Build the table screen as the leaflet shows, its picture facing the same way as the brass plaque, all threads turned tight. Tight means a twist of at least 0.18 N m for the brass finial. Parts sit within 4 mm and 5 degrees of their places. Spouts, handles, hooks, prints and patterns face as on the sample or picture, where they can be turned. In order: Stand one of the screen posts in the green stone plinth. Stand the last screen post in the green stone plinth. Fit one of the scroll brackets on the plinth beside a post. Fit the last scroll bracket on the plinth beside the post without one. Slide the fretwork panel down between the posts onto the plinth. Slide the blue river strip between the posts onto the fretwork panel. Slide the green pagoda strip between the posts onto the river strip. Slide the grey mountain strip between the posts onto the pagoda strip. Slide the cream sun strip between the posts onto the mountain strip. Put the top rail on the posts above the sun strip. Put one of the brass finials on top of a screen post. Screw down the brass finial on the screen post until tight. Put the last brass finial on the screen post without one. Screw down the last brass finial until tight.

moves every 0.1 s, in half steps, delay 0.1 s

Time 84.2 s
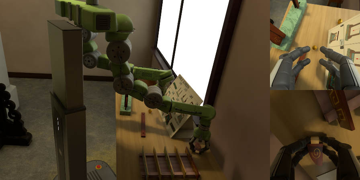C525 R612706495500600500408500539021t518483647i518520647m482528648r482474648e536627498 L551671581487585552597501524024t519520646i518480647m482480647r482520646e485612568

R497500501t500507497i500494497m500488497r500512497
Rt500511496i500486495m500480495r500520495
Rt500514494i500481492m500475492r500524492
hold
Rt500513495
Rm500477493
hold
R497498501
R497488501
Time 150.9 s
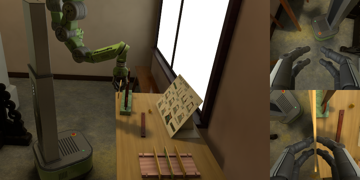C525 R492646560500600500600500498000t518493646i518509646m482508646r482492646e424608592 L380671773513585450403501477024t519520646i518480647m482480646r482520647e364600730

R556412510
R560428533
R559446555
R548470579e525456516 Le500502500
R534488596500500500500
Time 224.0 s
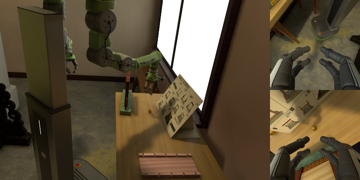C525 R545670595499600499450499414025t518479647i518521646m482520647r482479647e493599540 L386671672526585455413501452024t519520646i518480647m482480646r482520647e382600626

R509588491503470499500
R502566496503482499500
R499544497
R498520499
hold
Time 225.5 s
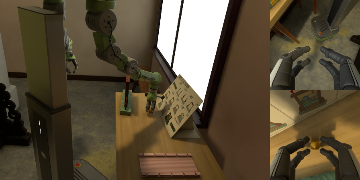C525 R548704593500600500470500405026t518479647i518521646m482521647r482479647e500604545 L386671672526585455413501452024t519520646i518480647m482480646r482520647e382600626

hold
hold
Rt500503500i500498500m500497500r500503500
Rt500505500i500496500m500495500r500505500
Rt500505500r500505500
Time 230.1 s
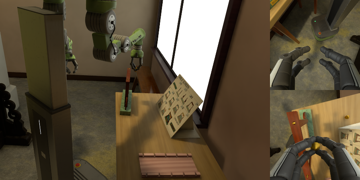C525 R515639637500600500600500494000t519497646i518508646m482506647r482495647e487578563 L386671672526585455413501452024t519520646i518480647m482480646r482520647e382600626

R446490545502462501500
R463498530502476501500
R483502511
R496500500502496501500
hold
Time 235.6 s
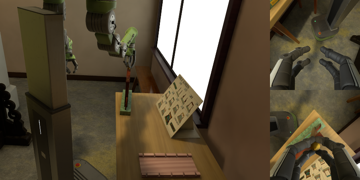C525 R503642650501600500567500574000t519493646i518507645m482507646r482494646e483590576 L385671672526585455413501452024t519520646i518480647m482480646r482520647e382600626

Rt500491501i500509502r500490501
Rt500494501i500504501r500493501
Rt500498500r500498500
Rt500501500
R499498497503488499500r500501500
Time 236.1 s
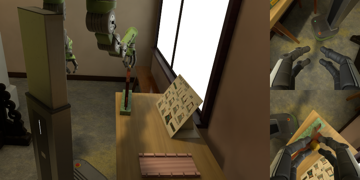C525 R503642650500600499568500573017t519483647i518516647m482516647r482483646e483590577 L385671672526585455413501452024t519520646i518480647m482480646r482520647e382600626

R499498497500468500500
R500498496500440500500
R502498496500414500500
R500500496500398500500
R500496496500392500500
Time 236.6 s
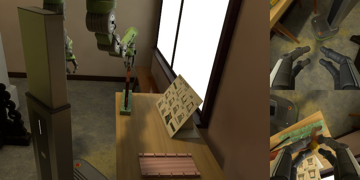C525 R503642651501600500525500597016t519484647i518516647m482516647r482484647e483590576 L385671672526585455413501452024t519520646i518480647m482480646r482520647e382600626

R500498496500390500500
R500498496500392500500
R499498497500392500500
R499498497500392500500
R500498496498390499500
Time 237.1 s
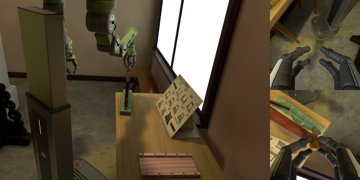C525 R503641651500600500433500575016t519484647i518516647m482516647r482484647e483589576 L385671672526585455413501452024t519520646i518480647m482480646r482520647e382600626

R500498496498392499500
R500498496500392500500
R500498496500392500500e502482501
R502498496500392500500
R499498497500392500500
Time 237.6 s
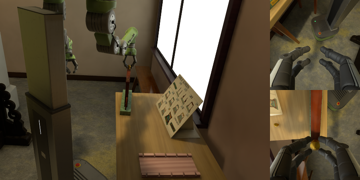C525 R503641650500600500401500486016t519484647i518516647m482516647r482484647e483587576 L386671672526585455413501452024t519520646i518480647m482480646r482520647e382600626

R500500496500404500500
R499498497500424500500
R499498497500450500500
hold
R500498496
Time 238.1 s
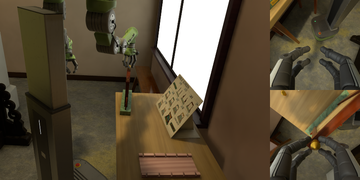C525 R503642651500600500432500427016t519484647i518516647m482516647r482484647e483584576 L386671672526585455413501452024t519520646i518480647m482480646r482520647e382599626

R500498496500500500500
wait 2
R500498496500480500500
R500498496500458500500
R500498496500432500500
R500498496500414500500
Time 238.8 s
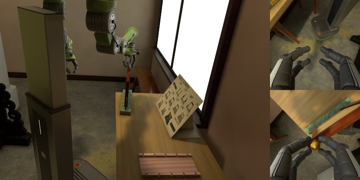C525 R503642651500600500448500414016t519484647i518516647m482516647r482484647e483584576 L385671672526585455413501452024t519520646i518480647m482480646r482520647e382599626

R500498496500404500500
R502498496500400500500
R502498496500400500500
R500498496500402500500
R500496496500402500500
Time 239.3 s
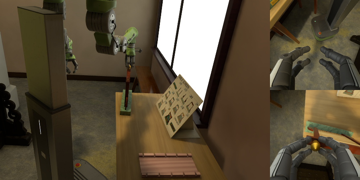C525 R504642651501600500533499405016t519484647i518516647m482516647r482484647e483581576 L385671672526585455413501452024t519520646i518480647m482480646r482520647e382599626

R500498496500404500500t500503500i500497500m500497500r500503500
R500498496500422500500t500505500i500494500m500495500r500505500
R500498496500444500500t500505500m500494500r500505500
R499498497502468501500t500505500i500494500m500494500r500505500
Rt500505500i500494500m500494500r500505500
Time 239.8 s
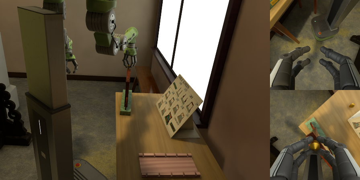C525 R504641650501600500585499448006t519489647i518511647m482511647r482488647e483579575 L385671672526585455413501452024t519520646i518480647m482480646r482520647e382599626

Rt500505500i500494500m500494500r500505500
Rt500505500m500495500r500505500
R500498496500504500500t500503499i500495498m500495498r500504499
R500498496500522500500t500508496i500488494m500488494r500511495
R500498496500544500500t500512494i500481491m500482491r500517492
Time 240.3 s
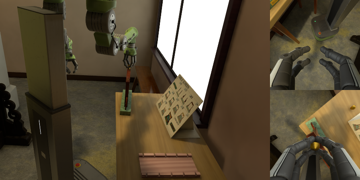C525 R503641650500600500585500447000t519493647i518507647m482507647r482492647e483579575 L385671672526585455413501452024t519520646i518480647m482480646r482520647e382599626

R500498496500572500500t500513494i500481491m500481491r500518491
R499498497500594500500m500482491
R499498497500604500500i500482491
R500498496500604500500
R500498496502604501500
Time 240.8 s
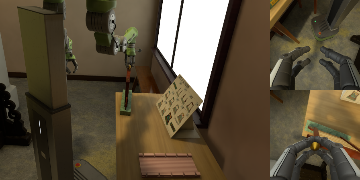C525 R504642650500600500526500404000t519494647i518505647m482505647r482494646e483581576 L386671672526585455413501452024t519520646i518480647m482480646r482520647e382599626

R500498496503606499500
R500498496500606500500
R499498497500606500500
R501498498500606500500
R500498496500606500500
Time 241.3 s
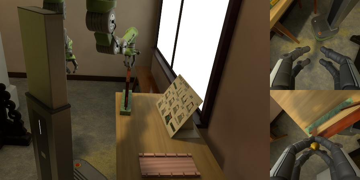C525 R504642650501600500437500423000t519494647i518505647m482505647r482494646e483584576 L385671672526585455413501452024t519520646i518480647m482480646r482520647e382599626

R500498496500604500500
R500498496502604501500
R500498496502606501500
R500498496500606500500
R500498496500606500500
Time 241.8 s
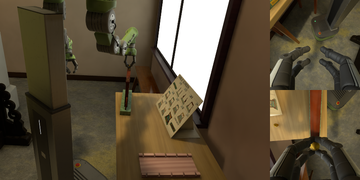C525 R504642650500600500400500507000t519494647i518505647m482505647r482494646e483587576 L385671672526585455413501452024t519520646i518480647m482480646r482520647e382599626

R499498497500606500500
R500498496500604500500
R500498496500604500500
R500498496501606498500
R500498496503606499500
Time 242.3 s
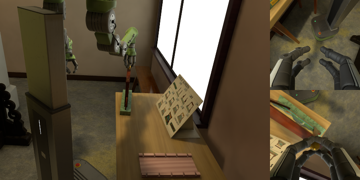C525 R504642650500600500448501585000t519494647i518505647m482505647r482494646e483588576 L385671672526585455413501452024t519520646i518480647m482480646r482520647e382599626

R500498496502606501500
R500498496502606501500
R501498498500606500500
R499498497500602500500m500483491
R500498496500584500500t499507496i500489494m500489494r500510495
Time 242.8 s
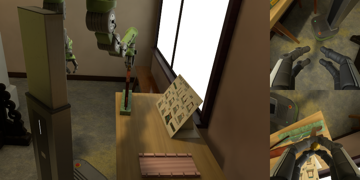C525 R504642651500600500539500592000t519494647i518505647m482505647r482494646e483590576 L386671672526585455413501452024t519520646i518480647m482480646r482520647e382599626

R500498496500560500500t499497499i500501498m500501498r500499498
R500498496500534500500t500491500i500510500m500510500r500491500
Rt500491500i500511500m500510500r500491500
Rt500492501i500510501r500491501
Ri500505500r500494501
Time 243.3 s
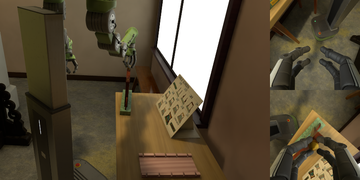C525 R504642650500600499571500571012t519486646i518513646m482513646r482487646e483590576 L386671672526585455413501452024t519520646i518480647m482480646r482520647e382599626

Rt500499500i500501500r500498500
hold
R500498496502488501500r500501500
R500498496502468501500
R500498496500442500500
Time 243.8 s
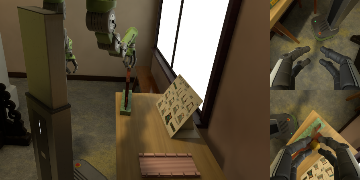C525 R504642650500600500566500575016t519484646i518516646m482516646r482484646e483590576 L385671672526585455413501452024t519520646i518480647m482480646r482520647e382599626

R499498497500416500500
R499498497500402500500
R500498496500396500500
R500498496500396500500
R499498497500394500500
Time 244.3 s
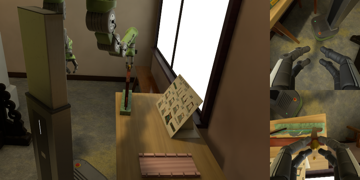C525 R504642650500600500492500600016t519484646i518516646m482516646r482484646e483589576 L385671672526585455413501452024t519520646i518480647m482480646r482520647e382599626

R499498497500396500500
R500498496500396500500
R500498496500394500500
R500498496500394500500
R499498497501396498500
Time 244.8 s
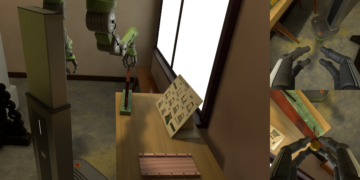C525 R503642650500600500414500551016t519484646i518516646m482516646r482484646e483588576 L385671672526585455413501452024t519520646i518480647m482480646r482520647e382599626

R499498497501396498500
R500498496500396500500
R500498496500394500500
R502500496500394500500
R499500497498394499500
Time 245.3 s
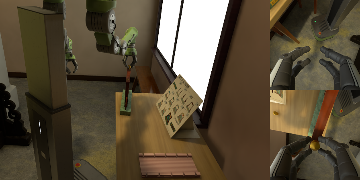C525 R503642650500600500408500460016t519484646i518516646m482516646r482484646e483587576 L385671672526585455413501452024t519520646i518480647m482480646r482520647e382599626

R499496497498396499500
R499496497500396500500e499480502
R500498496500396500500
R500498496500396500500
R500498496500396500500
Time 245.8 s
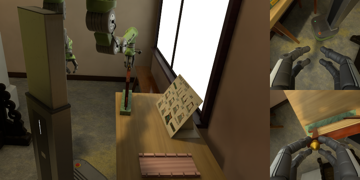C525 R503642651501600500479500402016t519484646i518516646m482516646r482484646e483583576 L385671672526585455413501452024t519520646i518480647m482480646r482520647e382599626

R500498496500394500500
R500498496500394500500
R499498497500396500500
R499498497500408500500t500505500i500496500m500496500r500504500
R500500496500426500500
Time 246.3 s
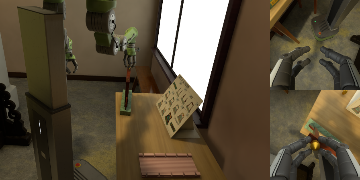C525 R503642651501600500567499425016t519484646i518516646m482516646r482484646e483580576 L386671672526585455413501452024t519520646i518480647m482480646r482520647e382599626

R500498496500452500500t500505500i500496500m500496500r500505500
Rt500505500i500495500m500496500r500505500
R502498496500496500500t500505500m500496500r500505500
R500498496t500505500i500495500m500496500r500505500
Rt500504500i500495500m500495500r500505500
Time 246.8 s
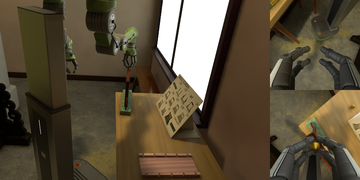C525 R504642651501600500585499448001t519492647i518509647m482510646r482491647e483579576 L385671672526585455413501452024t519520646i518480647m482480646r482520647e382599626

Ri500495500m500495500
R500498496502512501500t500503498i500496498m500496498r500504498
R500500496502532501500t500508496i500489495m500490495r500511495
R501500498500558500500t500511495i500486493m500487493r500514493
R501498498500584500500t500510496i500487494r500513494
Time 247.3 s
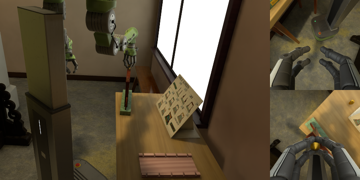C525 R503642650500600500576500435000t519494646i518506646m482507646r482495646e483579575 L385671672526585455413501452024t519520646i518480647m482480646r482520647e382599626

R499498497500598500500m500488495
R500498496500604500500t500510496i500486494m500486494r500513494
R500498496501606498500t500511495i500484493m500485493r500515493
R500498496503606499500t500512494i500483492m500483492r500516492
R500498496502604501500i500483491
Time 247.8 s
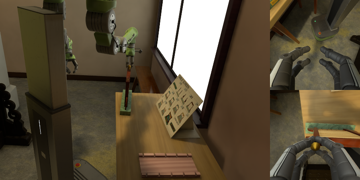C525 R504642651501600500496500400000t519495647i518506647m482507646r482495646e483582576 L385671672526585455413501452024t519520646i518480647m482480646r482520647e382599626

R500498496502606501500
R499498497500606500500
R499498497500606500500
R500498496500606500500
R500498496502606501500
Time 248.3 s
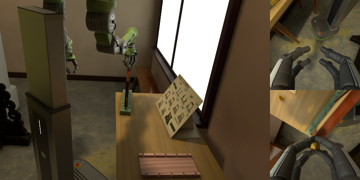C525 R504642651501600500416501445000t519495647i518506646m482506646r482495646e483585576 L386671672526585455413501452024t519520646i518480647m482480646r482520647e382599626

R500498496502604501500
R500498496500604500500
R499498497500606500500
R499498497500606500500
R499498497502604501500
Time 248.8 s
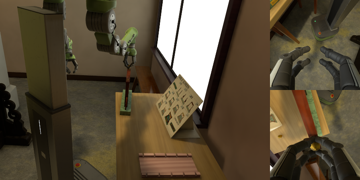C525 R504642651501600500407501537000t519495647i518506646m482506646r482495646e483587576 L386671672526585455413501452024t519520646i518480647m482480646r482520647e382599626

R500498496502604501500
R500498496500606500500
R500498496500606500500
R499498497501606498500
R500498496503606499500
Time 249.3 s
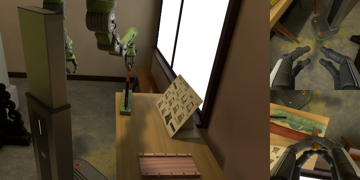C525 R503642651500600500476500597000t519495647i518506646m482506646r482495646e483589576 L385671672526585455413501452024t519520646i518480647m482480646r482520647e382599626

R500498496502606501500
R500498496502606501500
R499498497500594500500t499510495i500486493m500486493r500514493
R499498497500574500500t499502498i500495497m500495497r500504497
R500498496500546500500t500492500i500506500m500506500r500493500
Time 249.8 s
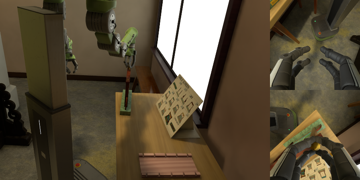C525 R503642651500600500561500579000t519495647i518506647m482507646r482495646e483590576 L386671672526585455413501452024t519520646i518480647m482480646r482520647e382599626

R500498496500522500500t500489500i500510500m500509500r500489500
Rr500489501
Ri500508501r500491501
Ri500503500r500497500
hold
